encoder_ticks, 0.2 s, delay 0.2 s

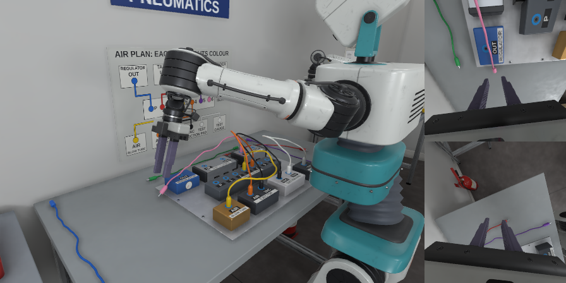R joints 100 79 -85 103 -84 104 -33, 401 -438 172, 0 0 -100, -85 53 0, 36. L joints 112 47 -123 92 -89 86 -47, 495 372 87, -2 30 -95, -100 -5 0, 36. Torso joints 373. Base. Camera -167 799 462, 67 -66 -33, -70 -71 1
3189,2945,1076,3214,1087,3229,1669,36,3321,2586,649,3095,1041,3022,1519,36,373,0,0,2048

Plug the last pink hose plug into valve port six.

3188,2945,1076,3215,1086,3229,1669,36,3317,2584,644,3096,1037,3013,1522,36,373,0,0,2048
